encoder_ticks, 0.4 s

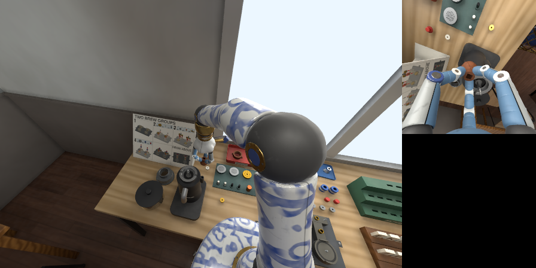R joints -41 19 -6 106 3 55 -139, 410 248 276, 0 0 -100, -99 13 0, 16, tips 0 -16 146, 14 8 146, -14 9 146. Torso joints 579. Base. Camera 19 170 845, 68 16 -71, 23 -97 0
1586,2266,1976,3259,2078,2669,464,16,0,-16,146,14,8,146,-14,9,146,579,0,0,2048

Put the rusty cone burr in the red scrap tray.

1690,2346,1944,3232,2105,2615,352,2,0,-3,140,0,-1,138,0,0,137,579,0,0,2048
